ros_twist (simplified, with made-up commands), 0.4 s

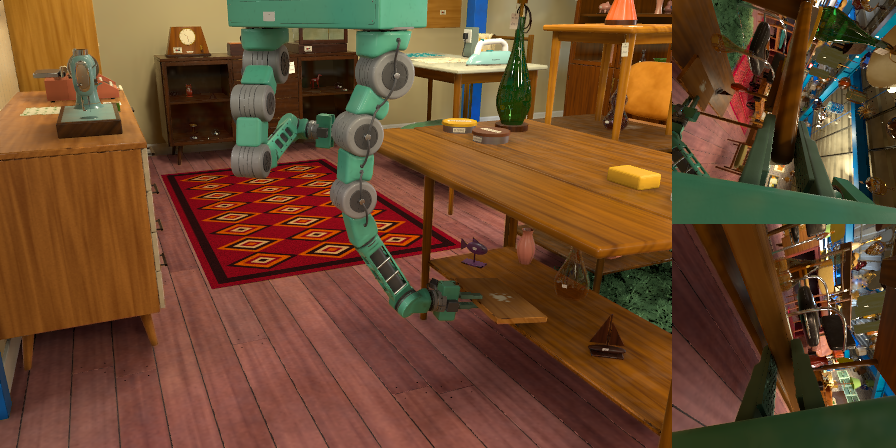R 279 -394 67, 84 -52 -12, 10 -6 99, 18. L 288 131 501, 44 -90 -4, 5 -2 100, 22. Base. Camera -1170 -1248 895, 66 67 -34, 71 -70 -1

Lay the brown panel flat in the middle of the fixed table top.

right_twist: {linear: {x: -0.011, y: 0.004, z: 0.004}, angular: {x: 0.00, y: 0.00, z: 0.00}}
right_gripper: {position: 0.001}
left_twist: {linear: {x: 0.000, y: 0.000, z: 0.000}, angular: {x: 0.00, y: 0.00, z: 0.00}}
left_gripper: {position: 0.018}
cmd_vel: {linear: {x: 0.000, y: 0.000}, angular: {z: 0.000}}
